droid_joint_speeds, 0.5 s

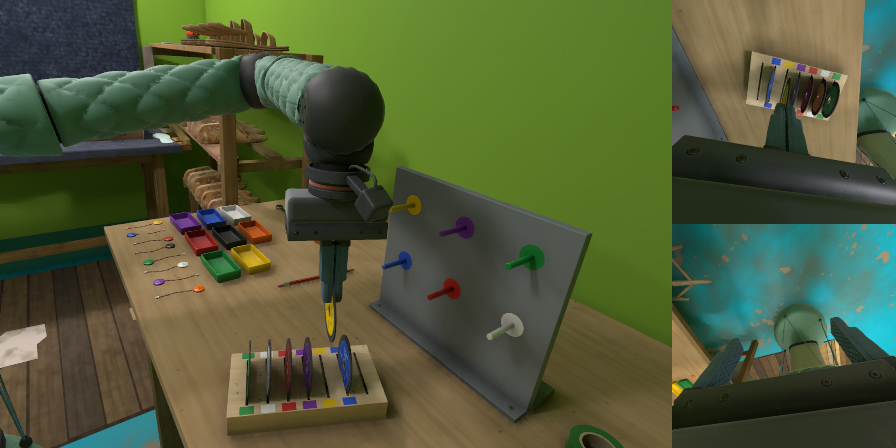R joints 111 27 -80 117 115 -98 94, 542 45 328, 0 0 -100, 0 -100 0, 110. L joints 28 101 -24 111 101 -86 -5, 569 668 163, 7 -3 -100, -37 -93 0, 1. Torso joints 524. Camera 912 441 422, -77 51 -39, 53 85 7

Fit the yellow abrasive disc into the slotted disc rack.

[0.00, 0.00, 0.00, 0.00, 0.00, 0.00, 0.00, 0.00, -0.05, 0.00, -0.13, 0.03, -0.07, 0.15, 0.01, 1.00, 0.000]
